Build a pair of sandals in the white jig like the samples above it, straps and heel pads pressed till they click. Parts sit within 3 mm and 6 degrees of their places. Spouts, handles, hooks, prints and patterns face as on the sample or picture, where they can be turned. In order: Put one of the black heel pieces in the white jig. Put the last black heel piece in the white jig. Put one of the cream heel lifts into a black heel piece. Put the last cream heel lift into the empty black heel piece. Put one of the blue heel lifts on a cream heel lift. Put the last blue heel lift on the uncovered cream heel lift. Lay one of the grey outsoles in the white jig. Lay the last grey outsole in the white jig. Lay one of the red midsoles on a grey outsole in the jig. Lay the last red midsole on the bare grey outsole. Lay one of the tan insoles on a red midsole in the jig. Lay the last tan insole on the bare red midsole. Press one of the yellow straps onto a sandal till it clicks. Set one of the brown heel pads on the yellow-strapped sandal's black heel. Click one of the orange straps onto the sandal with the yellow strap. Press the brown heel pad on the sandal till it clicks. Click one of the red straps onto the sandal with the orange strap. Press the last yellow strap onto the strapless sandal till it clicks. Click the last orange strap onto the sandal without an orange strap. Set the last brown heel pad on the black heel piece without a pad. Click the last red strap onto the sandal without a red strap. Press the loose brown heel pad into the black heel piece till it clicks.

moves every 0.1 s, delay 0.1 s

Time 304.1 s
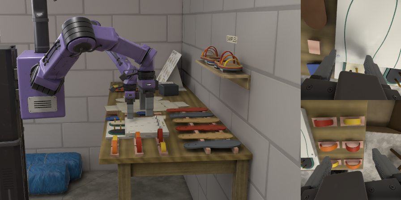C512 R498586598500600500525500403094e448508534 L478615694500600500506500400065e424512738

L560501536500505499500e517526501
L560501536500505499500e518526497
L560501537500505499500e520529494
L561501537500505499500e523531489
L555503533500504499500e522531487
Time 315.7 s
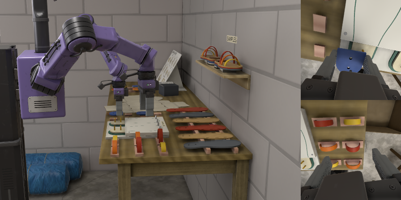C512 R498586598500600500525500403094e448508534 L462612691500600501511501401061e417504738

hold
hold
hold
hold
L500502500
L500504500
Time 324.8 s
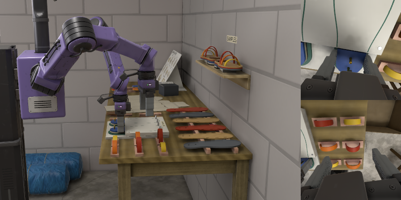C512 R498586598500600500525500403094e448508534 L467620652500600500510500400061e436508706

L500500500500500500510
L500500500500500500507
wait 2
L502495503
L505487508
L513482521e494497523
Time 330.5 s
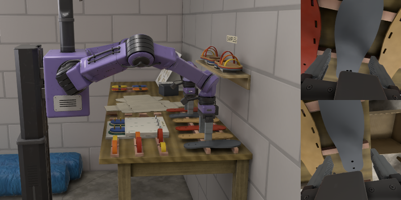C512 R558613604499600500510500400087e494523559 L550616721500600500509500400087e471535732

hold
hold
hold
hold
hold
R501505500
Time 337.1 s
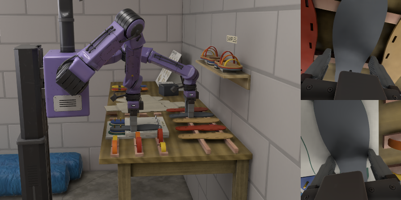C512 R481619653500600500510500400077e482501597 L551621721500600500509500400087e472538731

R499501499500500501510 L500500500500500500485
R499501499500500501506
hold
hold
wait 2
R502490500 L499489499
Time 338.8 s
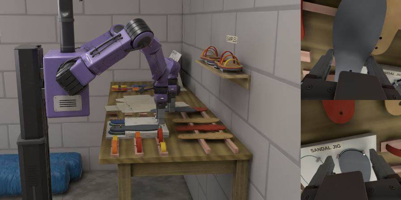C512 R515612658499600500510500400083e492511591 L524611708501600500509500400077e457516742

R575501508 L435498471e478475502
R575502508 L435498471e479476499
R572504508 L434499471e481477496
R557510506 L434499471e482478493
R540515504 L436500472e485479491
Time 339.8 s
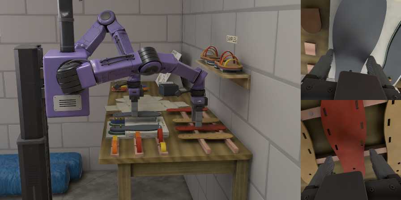C512 R554616662499600500509500400083e499536604 L480611687501600500509500400077e445500739

hold
hold
R500505500 L499502500
R500511500 L499505500
R500514501 L498512500
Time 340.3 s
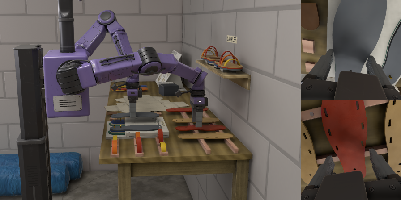C512 R554617663500600500509500400083e499537604 L479612687500600500509500400077e445500738

R500513501 L499517500
R500508500 L499519500
L500516500
R500502499
L500505500
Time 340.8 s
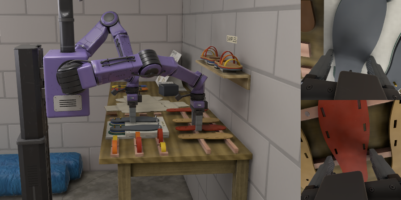C512 R554621663500600500509500400083e499539605 L478618687500600500509500400077e449501736

hold
hold
hold
R500500500500500500486 L500501500500500500510
L500501500500500500506
hold
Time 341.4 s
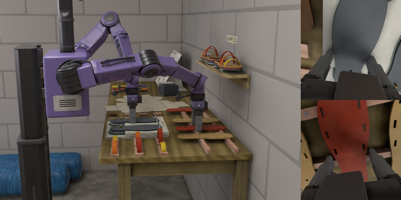C512 R554621663500600500509500400078e499539605 L478619687500600500509500400087e449501735

hold
hold
hold
L501490501e493499508
R500498500 L505481505
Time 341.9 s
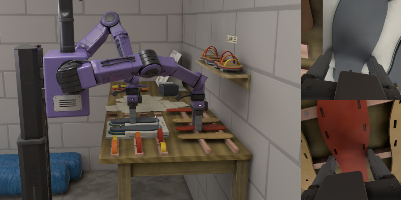C512 R554621663500600500509500400073e499539605 L478619687500600500509500400083e450501735

R499489501 L518477516
R495479502 L532480529
R481472507 L544487539e491514528
R464472513 L550493545e497519526
R448480518e491462490 L552497547e502522522
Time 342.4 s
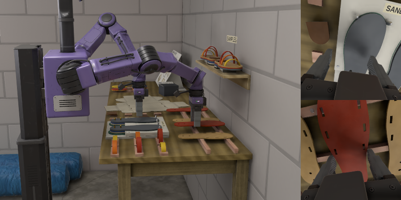C512 R551615664500600500509500400073e499535604 L488612695500600500509500400083e444502742

R438488520e490465494 L552499548e505522518
R433494521e488469499 L552500548e508522514
R431497522e486471504 L553501548e510522510
R431499522e485474509 L553501549e513522507
R431500522e484476512 L553501549e515523503
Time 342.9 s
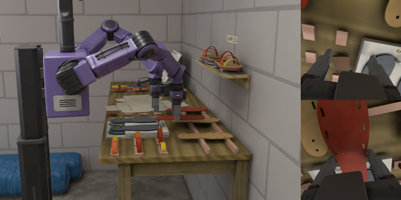C512 R528611671500600500509500400073e495521602 L508611714500600499509499400083e446511750

R431500522e483478515 L553500548e518524501
R430499522e481480518 L553500547e521525497
R431499522e480481520 L554500547e523527494
R431499522e479483522 L554500547e526530490
R431500522e477485524 L554501547e529534486
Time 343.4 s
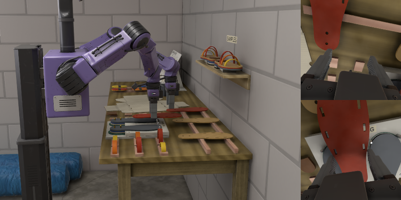C512 R501611679500600500509500400073e488512608 L528612733499600499509499400083e453521750

R434501521e477488525 L552504545e531538481
R444504518e480493523 L541510536e528537481
R457506514e485497519 L529515524e522533483
R474506508 L516514513
hold
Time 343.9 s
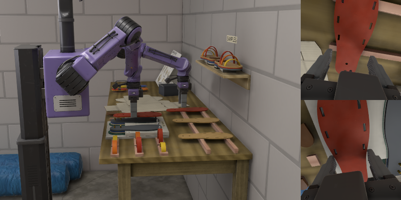C512 R479612686500600500509500400073e479508617 L544615749499600499509499400083e464534745

hold
hold
hold
hold
R500503500 L502506499
R500506500500499499500 L502511499
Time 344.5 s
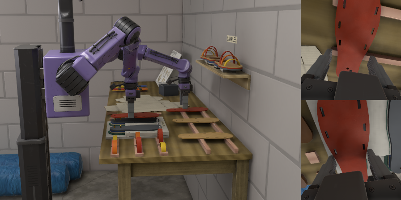C512 R476612687500600500509500400073e478508619 L546616750500600500509500400083e465537743

R500510500e503506503 L502514499
R500512500e506509503 L501512499
R500512500500500500500e509511501 L500509499
R500510500e508510500
R500507500 L500502500
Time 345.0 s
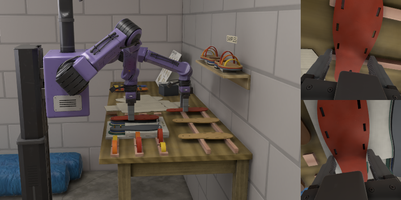C512 R476616687500600500510500400073e479511620 L546620749500600500509500400083e466539742

hold
hold
hold
R500501500500500500510 L500500500500500500485
R500501500500500500506
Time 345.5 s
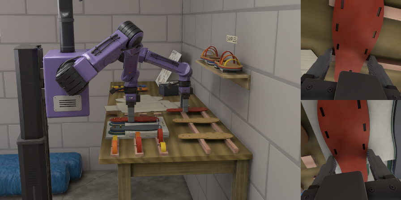C512 R476617687500600500510500400073e481512620 L546621749500600500509500400083e466540742

hold
hold
hold
hold
R503490497 L500489499
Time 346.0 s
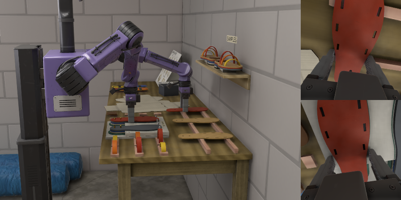C512 R476618687500600500510500400079e481512620 L546621749500600500509500400073e466540742

R509482492 L497479495
R523479480 L488473482
R538484467500500500493e516492462 L475474466
R550490457e521496455 L466481452e478461512
R556496452e522501452 L460489445500500501500e479464510
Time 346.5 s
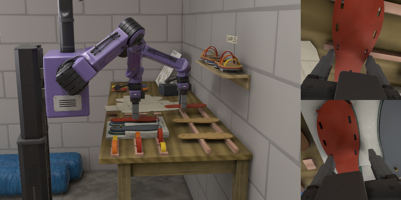C512 R484612681501600500510500400072e482509613 L542614744501600500509500400073e464533744

R559499450 L458495441
R558500450 L457498441
R559500450500501500500 L456499441
R559500450e513510456 L456499441e490474492
R559500450e512513458 L456499440e492476489
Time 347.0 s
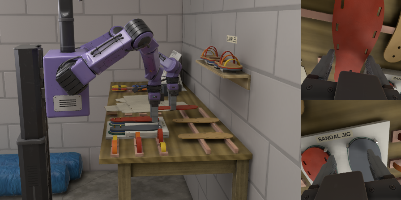C512 R507611662500600500509500400072e490510595 L527612721501600500509500400073e456519746

R558501450e511515460 L456499440e495478486
R559501450e509515464 L456499441e497478482
R559500450e507516467 L456499441e499478479
R559501449e507517471 L456498441e500479475
R556503451e507519475 L456499441e501480472
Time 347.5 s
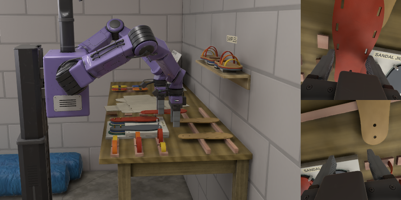C512 R531611644500600500509500400072e495516580 L511611698500600500509500400073e454510740

R545510460 L457499441e502481468
R532515472 L457499441e503483465
R518514484 L457499441e503484462
L456499442e502485460
L456499442e502486457
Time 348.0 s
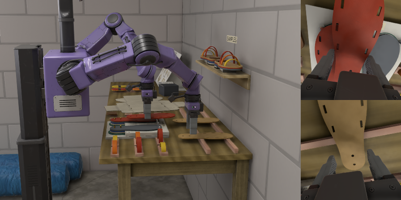C512 R546616631500600500509500400072e498523573 L495611674500600500509500400073e456503727

R500501500500501500500 L458500443e501489456
L464503452e502493460
L473506463e502497468
R500500500 L483506478e502500480
hold
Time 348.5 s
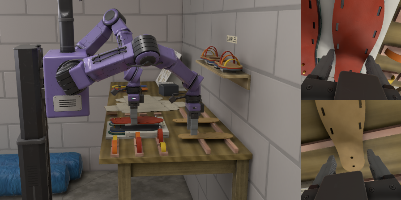C512 R546616631500600500508500400072e498523573 L481612655500600500509500400073e456498711

hold
hold
hold
R500500500 L499503500
L499506500
L498510500
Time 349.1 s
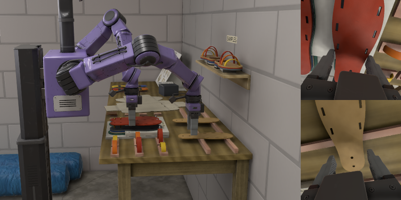C512 R546616631500600500508500400072e498524573 L480612653500600500509500400073e457499709

L499512500
L499512500
L501510500
L500507500
hold
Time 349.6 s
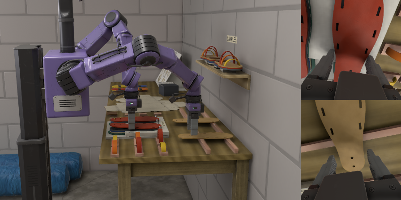C512 R546616631500600500508500400072e498524573 L479617653500600500509500400073e458500706

L500502500
hold
hold
L501501501
hold
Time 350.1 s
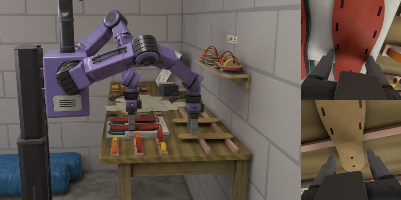C512 R546616631500600500508500400072e498524573 L479617653500600500509500400073e459500706

hold
L500500500
hold
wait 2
L500500500500500500510
L500500500500500500507
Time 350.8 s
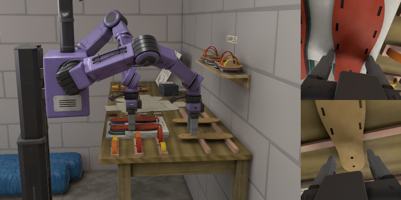C512 R546616631500600500508500400072e498524573 L479617653500600500509500400073e459500706

hold
L503493502
L508484505
L522480514
L539483524500501500493
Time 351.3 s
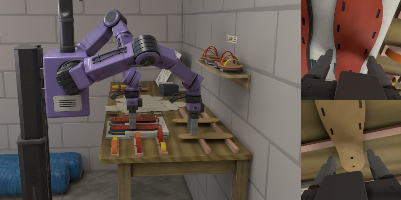C512 R546616631500600500508500400072e498524573 L481615654500600500509500400080e458500707

L552490533e508514533
L560496537e512520533
L563499539500501500500e513524530
L563500540501502500500e513525525
L563500540e513526521
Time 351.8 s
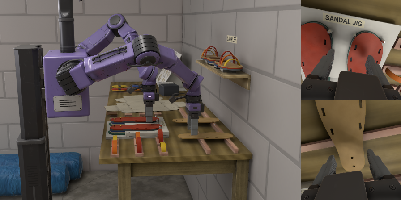C512 R546616631500600500508500400072e498524573 L501611667500600499508499400073e460504719

L563500540e513526517
L564501540500501499500e514528513
L564501540500501499500e515529509
L564502540500502499500e516532505
L563502539e517534500
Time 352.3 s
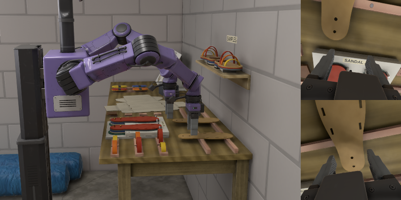C512 R546616631500600500508500400072e498524573 L525612683499600500506500400073e465515726

L552508532
L538514523
L522514513
L511510506
hold
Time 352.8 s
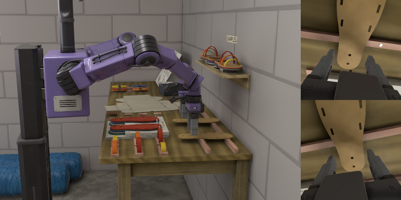C512 R546616631500600500508500400072e498524573 L542615694499600500505500400073e471527725

hold
hold
hold
L500505499
L500510499
L500513499
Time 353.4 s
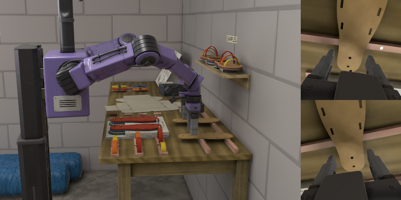C512 R546616631500600500508500400072e498524573 L543617694500600500505500400073e472528725

L500513500
L500509500
hold
hold
L500501500
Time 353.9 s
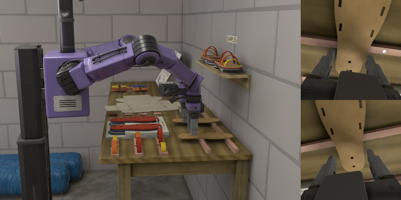C512 R546616631500600500508500400072e498524573 L543621694500600500505500400073e473530724

L500501500500500500476
hold
hold
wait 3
L499489499
L496479498
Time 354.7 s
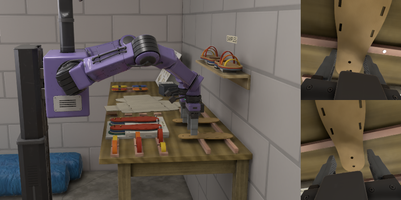C512 R546616631500600500508500400072e498524573 L543621694500600500505500400062e473530724

L482471490e489475508
L464472481e484466510
L449480473500499500500e481463509
L440488468e481464504
L436495466500499501500e481467500
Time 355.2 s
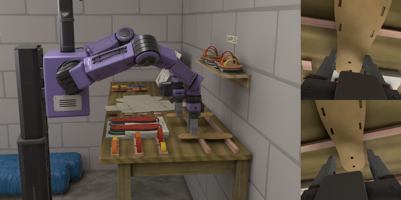C512 R546616631500600500508500400072e498524573 L532612688501600500505500400062e468521726

L435498465500499501500e482469496
L434499466500498501500e484471492
L434499466e484472488
L434499466e485473484
L434499465500499501500e485474481
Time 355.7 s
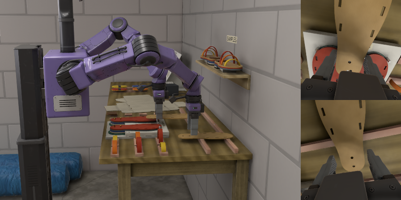C512 R546616631500600500508500400072e498524573 L508611674501600500507500400062e462509725

L434499465e485476477
L434499465500499501500e485477474
L434500465e485478471
L436501467500498500500e486480469
L446504472e489485470
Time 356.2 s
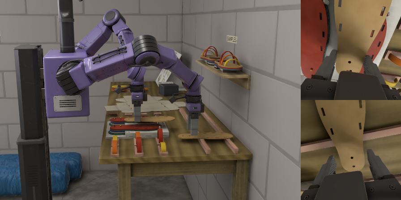C512 R546616631500600500508500400072e498524573 L483610660500600501508501400062e456499715

L458507479e493491474
L474507487499500501500e497496483
Le499499491
L495502497
hold
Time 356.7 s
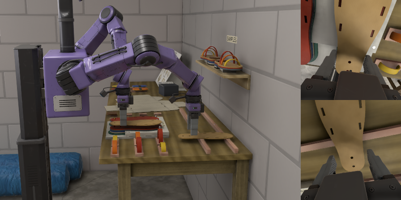C512 R546616631500600500508500400072e498524573 L470612653500600500509500400062e453495706

hold
hold
R500505500 L500502500
R499510500 L501504500
R499513500 L500507500
R500512500 L500508500
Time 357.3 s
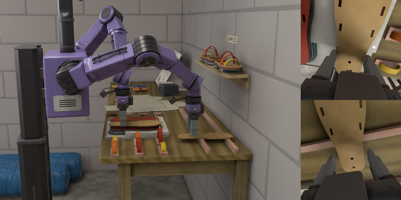C512 R546618631500600500508500400072e498524573 L470613652500600500509500400062e453495706

R500509500 L500508500
L500507500
L501505500500499499500
R500501500
hold
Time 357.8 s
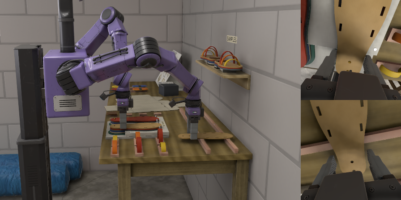C512 R546621631500600500508500400072e499525574 L470616652500600500509500400062e454496703

L500500500500500500500
hold
hold
R500500500500500500477 L500500500500500500510
L500500500500500500506
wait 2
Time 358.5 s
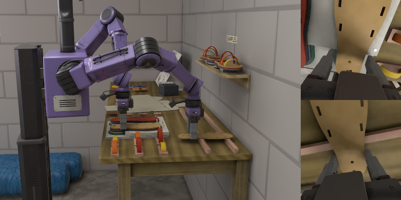C512 R546621631500600500508500400063e499526574 L470616652500600500510500400069e454496703

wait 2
R499489501 L500493506
R496478503 L501485514
R482472513e492480499 L503481532e487492539
R466473525e490476504 L505482550500499500500e482492553
R452481535e490476511 L506485563500498500500e477495561
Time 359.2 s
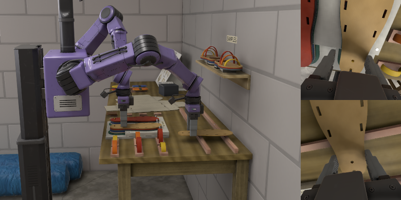C512 R545616632500600500508500400062e497523574 L471613656500600500510500400068e452494708

R445489541e491478518 L507488570500497500500e471497563
R441495542e492480523 L507489571500496500500e467500563
R440497543e492482527 L507489571501496500500e462504561
R439498542500499500500e491483530 L507489571501496500500e459507558
R439499542e490485533 L507489572501496500500e455511555
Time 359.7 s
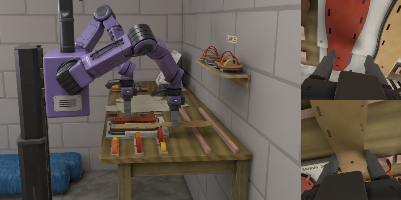C512 R524611646500600500508500400062e494514580 L473608682500600499514499401068e441493732

R439499543e489486536 L506489572e453513551
R439499543e488488539 L506489572501497500500e452516545
R440499543e486489540 L507489572501497500500e452518539
R441499541e485491541 L507489570501496501500e455519533
R447499537e485493537 L506491563e462517525
